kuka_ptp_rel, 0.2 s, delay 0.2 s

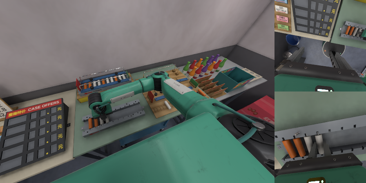R joints 68 10 -92 101 -112 89 92, 450 68 874, 0 -1 -100, -1 -100 1, 20. L joints 19 104 -1 132 112 -94 41, 352 414 1173, 0 0 -100, 0 -100 0, 110. Torso joints 689. Base. Head -22 50. Camera 126 -26 1476, 59 -24 -77, -37 -93 0

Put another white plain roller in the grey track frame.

R: PTP_REL {A1 0.05, A2 -0.19, A3 -0.20, A4 0.09, A5 -0.32, A6 0.14, A7 0.34}
R: GRIP(30.3)
